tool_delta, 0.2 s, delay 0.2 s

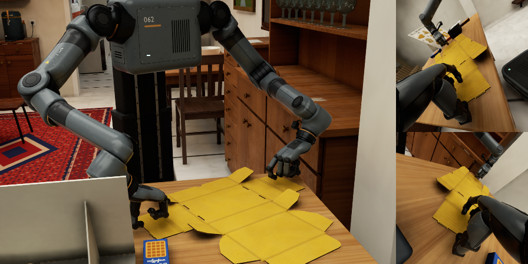R -136 575 1033, 7 100 4, 83 -8 55, 29, tips 17 15 108, 27 78 109, 6 44 75, -13 40 66. L 261 576 1296, -7 100 -5, 83 8 55, 29, tips 17 -15 108, 27 -78 110, 6 -44 75, -13 -40 67. Base. Camera 589, -1 30 95, 100 3 0

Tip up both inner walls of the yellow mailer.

R500507514t500500500i500500500m500500499r500500499 L499491514500500500499t500500500i500500499m500499500r500500501 B500500500
